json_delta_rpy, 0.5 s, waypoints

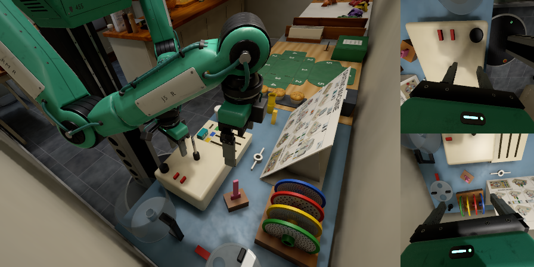R 595 -149 312, 0 0 -100, 0 100 0, 110. L 362 -113 147, 0 0 -100, -96 29 0, 48. Base. Camera 692 -428 628, -42 59 -69, 87 47 -13

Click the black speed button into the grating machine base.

{"right": {"position": {"x": -0.5, "y": 0.5, "z": 0.4}, "rotation": {"roll": -0.1, "pitch": -0.1, "yaw": 0.0}}, "left": {"position": {"x": -0.5, "y": 0.1, "z": 0.2}}, "base": {"forward": 3.2, "left": 6.2, "turn_left": 0.5}}
